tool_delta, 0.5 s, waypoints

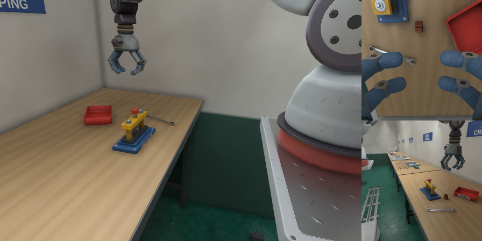R -201 200 906, 0 100 0, -97 0 25, 42, tips 18 -29 131, 18 29 131, -18 29 131, -18 -29 131. Base. Camera 416, 2 40 92, 100 -4 0

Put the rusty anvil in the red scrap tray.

R501497630500500500499t500500500i500500500m500500500r500500500 B500500500
